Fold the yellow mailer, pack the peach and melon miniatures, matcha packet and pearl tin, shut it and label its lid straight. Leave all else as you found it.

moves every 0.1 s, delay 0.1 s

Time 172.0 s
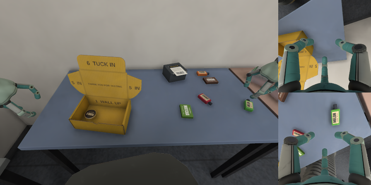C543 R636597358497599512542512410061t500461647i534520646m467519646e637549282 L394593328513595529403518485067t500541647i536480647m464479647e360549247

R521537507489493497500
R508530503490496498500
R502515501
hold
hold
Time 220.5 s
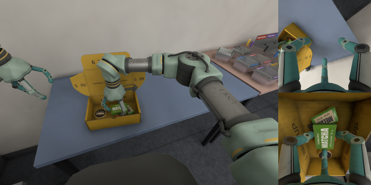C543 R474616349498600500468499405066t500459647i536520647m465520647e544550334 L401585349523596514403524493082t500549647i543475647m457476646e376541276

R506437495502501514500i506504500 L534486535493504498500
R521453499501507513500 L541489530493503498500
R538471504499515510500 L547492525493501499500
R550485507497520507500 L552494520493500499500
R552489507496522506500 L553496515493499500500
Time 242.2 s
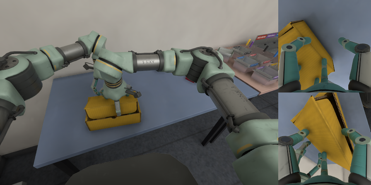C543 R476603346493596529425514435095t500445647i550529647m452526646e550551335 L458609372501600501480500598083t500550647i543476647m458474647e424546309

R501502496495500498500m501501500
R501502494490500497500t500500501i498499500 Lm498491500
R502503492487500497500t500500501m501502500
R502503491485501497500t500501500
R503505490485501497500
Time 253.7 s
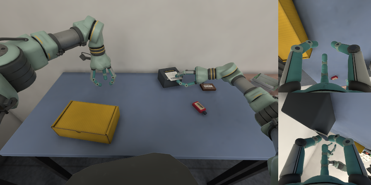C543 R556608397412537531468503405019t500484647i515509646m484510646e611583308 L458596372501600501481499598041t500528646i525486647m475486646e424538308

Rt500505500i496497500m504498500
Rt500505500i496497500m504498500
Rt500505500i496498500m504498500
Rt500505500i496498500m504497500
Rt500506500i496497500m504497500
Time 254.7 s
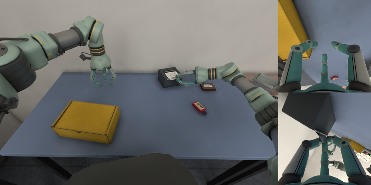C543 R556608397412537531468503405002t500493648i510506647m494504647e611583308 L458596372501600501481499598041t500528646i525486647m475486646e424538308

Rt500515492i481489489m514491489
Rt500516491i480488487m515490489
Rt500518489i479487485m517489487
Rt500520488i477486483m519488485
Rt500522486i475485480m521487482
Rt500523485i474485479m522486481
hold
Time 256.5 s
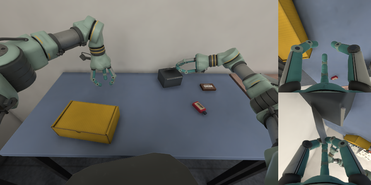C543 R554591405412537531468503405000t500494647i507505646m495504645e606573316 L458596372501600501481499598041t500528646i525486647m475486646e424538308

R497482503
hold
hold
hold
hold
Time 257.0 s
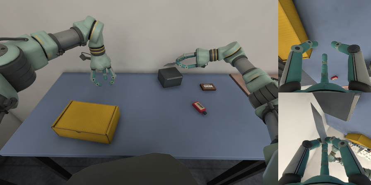C543 R554587406412537531468503405000t500494647i507505646m495504645e605571317 L458596372501600501481499598041t500528646i525486647m475486646e424538308

hold
R499498497
hold
R499498497
hold
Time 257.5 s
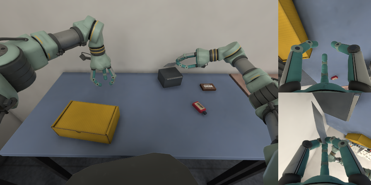C543 R554587406412537531468503405000t500494647i507505646m495504645e605571317 L458596372501600501481499598041t500528646i525486647m475486646e424538308

hold
R481497486500495500500 L486498488501492499500
R462497474500489499500 L472497479502485499500
R447496464501484499500 L460497471503479499500
R444496462501483499500 L459497469503478498500
R446497462500483500500 L460497470502478498500
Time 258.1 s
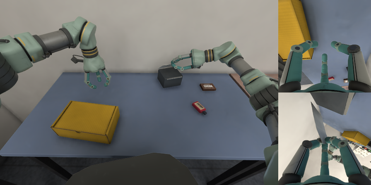C543 R541587397409537520480504402000t500494647i507505646m495504645e605573316 L449596365501600504464497593041t500528646i525486647m475486646e407538302

R447497463500483500500 L461497471502478498500
R447497463500483500500 L462497471502478499500
R446497463500483500500 L461497470502478499500
R446497463500483500500 L461497470502478499500
R446496463501482500500 L460497471502478498500
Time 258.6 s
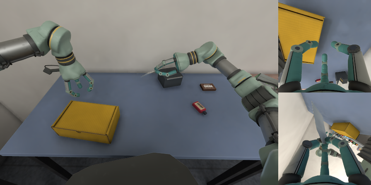C543 R518586381407538496506504400000t500494647i507505646m495504645e599576320 L432595353502600508434495575041t500528646i525486647m475486646e388539289

R446496464501482500500 L460497471503479498500
R446497464501483500500 L461498471503479498500
R446497464500483500500 L461497471503478499500
R446497463500483499500 L462497471502478499500
R447497463500483499500 L462497471502478499500
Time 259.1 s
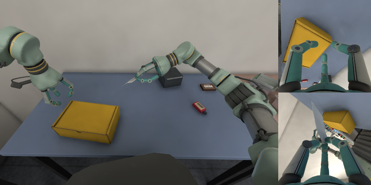C543 R494585364412538471533504406000t500494647i507505646m495504645e586577326 L415594340500599513413494549041t500528646i525486647m475486646e373541273

R447496463501483500500 L462497471502479498500
R447497464501484500500 L462497471502478498500
R446497464501484500500 L464497473502479499500
R447497464500483499500 L476497481502486500500
R447497464500483500500 L489498490501493500500
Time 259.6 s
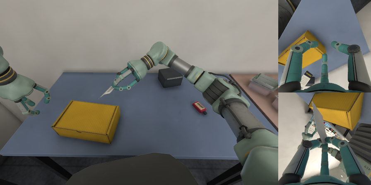C543 R471584347423539450556505417000t500494647i507505646m495504645e566576332 L398593328498599517402495518041t500528646i525486647m475486646e364544256

R447497464500483500500
R450497466500485500500
R466497475500489500500
L501498499
hold
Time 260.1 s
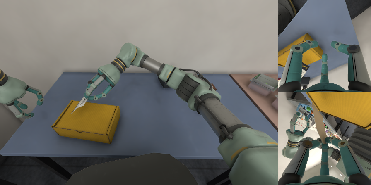C543 R451584333436539434573504432000t500494647i507505646m495504645e546572333 L397593327498599517401495514041t500528646i525486647m475486646e364544255

hold
hold
hold
hold
R501499499
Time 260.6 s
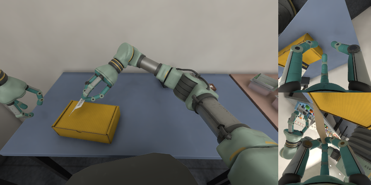C543 R450584333436539434573504432000t500494647i507505646m495504645e546573333 L396593327498599517401495514041t500528646i525486647m475486646e364544256

R503499500
hold
hold
hold
hold
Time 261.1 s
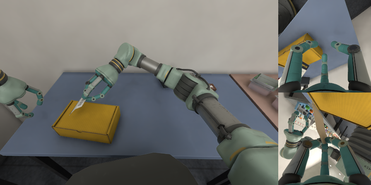C543 R451584333436539434573504432000t500494647i507505646m495504645e546573333 L396593327498599517401495514041t500528646i525486647m475486646e364544256

R501508499500499500500
R502517499500498500500
R502521499500498500500
R502516499 L505499500
R501512499 L522501500498500501500
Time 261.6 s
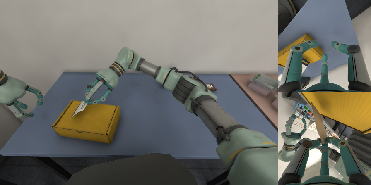C543 R451590333438539432575504434000t500494647i507505646m495504645e545575332 L397593327498599517401495514041t500528646i525486647m475486646e364544256

R502511499 L542503501495500502500
R504514499 L557505502494500503500
R507517499 L561505503493499504500
R508519499 L559507504494499503500
R508518498 L555511506494499503500
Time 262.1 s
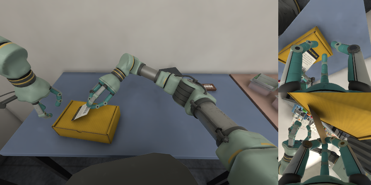C543 R452597333438539432575504434000t500494647i507505646m495504645e546579331 L418596328493599508401492514041t500528646i525486647m475486646e373542273

R507515498 L544521511
R506512498 L533528516497500501500
R506509498 L518523513
R506508498 L508512507
R504505498 L502505501
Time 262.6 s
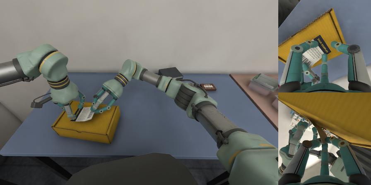C543 R455603333438539432575504434000t500494647i507505646m495504645e548582330 L431605333492600503401491514041t500528646i525486647m475486646e383547285

R502502498 L501506499
L501509499
L500509500
L500506499
L500504499
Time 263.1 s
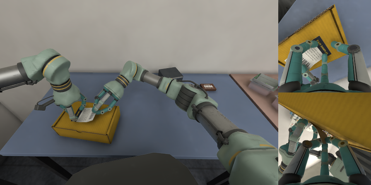C543 R455604333438539432575504434000t500494647i507505646m495503645e548583330 L431608334492600504401492514041t500528646i525486646m476486646e383549285

hold
hold
Rt500516490 L500503499
Rt500508494i489492492m509494493 Lm499499501
Rt500494498i502500498m496502499
Rt500485500i512506500m487507501
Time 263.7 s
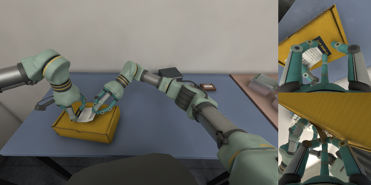C543 R455604333438539432575504434000t500492646i507505646m494503645e548583331 L431608334492600504401492514041t500528646i525486646m475486646e383549286

Rt500485501i514507501m486508502 Li500499501
Rt500488501i514507501
R502500500t500495500i512507501 Li500498501m499499502
Ri510506501
Ri510506501 Lm499499502
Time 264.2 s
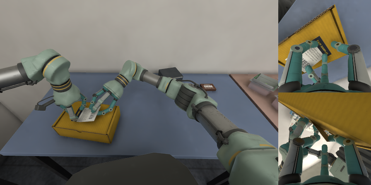C543 R455603333438539432575504434027t500477647i518510645m481511647e548582331 L431608334493600504401492514041t500528646i525486646m475486646e383549286

hold
R504503500i509506502 Li500499501
R509503500
R516503499
R521503499 Lm498499501
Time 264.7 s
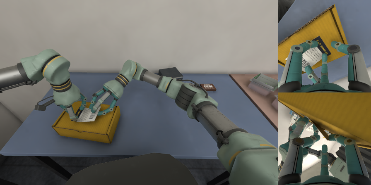C543 R456603333438539432575505434028t500477647i520508646m480511647e550582331 L432608334493600505401492514041t500528646i525485647m476485647e383549286

R524503499i508509502
R524503499
R523501500i509509502 L500502499
R529492509 L499495500m497501501
R537482518500501501500 L500489500
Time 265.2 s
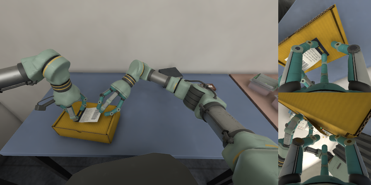C543 R465602333438540432575504434030t500477647i519514647m480511647e558582331 L431608334492600504401492514041t500528646i524485647m476485647e383549286

R545475522500501503500i509503502 L506488499i501500500
R550473519501500504500i499497500 L515492497i500501499m500500499
R554477514501500505500i494494499 L520497495m501500499
R556479511502500506500i493494499 L521501496
R557481510501500506500i495496499 L514507497m501500500
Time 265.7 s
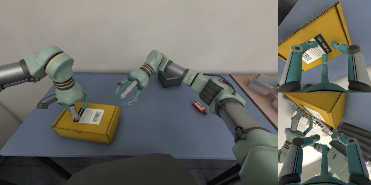C543 R487593342435537434574509433031t500477647i523513647m480511647e574576330 L437606333492600504401491514041t500528646i524486646m474486647e385548288

R556481510501499506500 L507512498
R556481510501500506500 L501511499
R552482509501500506500 L500504499
R536487505501500504500 L499495498
R517494502 L500488498
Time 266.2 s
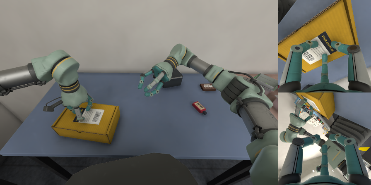C543 R510585347432532434572517433030t500477647i520511647m480511647e588571327 L438608333492600504401491514041t500528646i525486646m475486646e386550289

R503498499 L508488497
L516495496
L516506496
L509512498
L502511499
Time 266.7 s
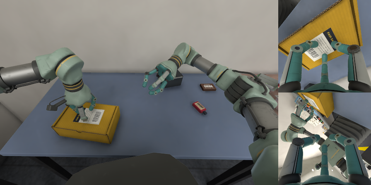C543 R511585347432532434573518434030t500477647i520511647m480511647e589571326 L443608332492600504401491514041t500528646i525486646m475486647e389549291

L500504499
L499495498
L500488498
L508488497
L517494496
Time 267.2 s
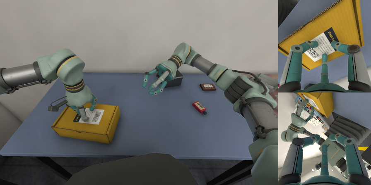C543 R511585347432532434573517434030t500477647i520511647m480511647e589571326 L444606332492600504401491514041t500528646i525486646m475486647e389548291

L517506496
L509512498
L502511499
L499504499
L498495498
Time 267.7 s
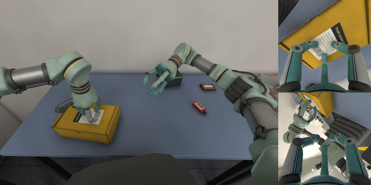C543 R511585347432532434573517434030t500477647i520511647m480511647e589571326 L448608332492600504401491514040t500528646i524486646m476486646e392550294

L499488498
L508488497
L517494496
L517506496
L510512498
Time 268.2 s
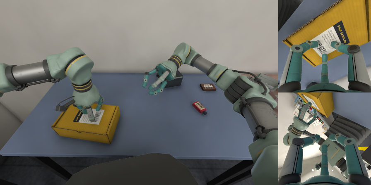C543 R511585347432532434573517434030t500477647i520511647m480511647e589571326 L452606331492600504401491514041t500528646i524486646m475486647e395549296

L502511499
L499503499
L499491498
L499481497
L500480498
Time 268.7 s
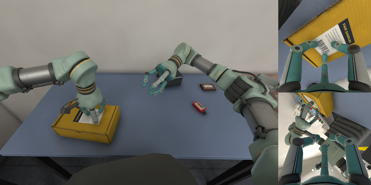C543 R511585347432532434573517434030t500477647i520511647m480511647e589571326 L453606330492600504401491514041t500528646i524486646m475486647e395549296

L500487498
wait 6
R499499498
hold
hold
R499498498t500492500i507504500m493504500 L495483497501500500500t500509500i508496500m493496499
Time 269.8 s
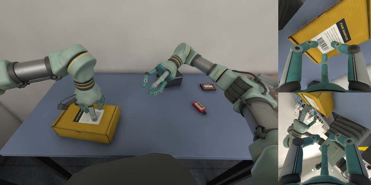C543 R511585347432532434573517434030t500477647i520511647m480511647e589571326 L453603330492600504401491514041t500528646i524486646m475486647e395547296

Rt500485500i512507500m487508500 L487468496502500499500i508495500
L474462493503500498500m493496500
L461470490504500497500
L452478488504500497500
L447481488505500496500
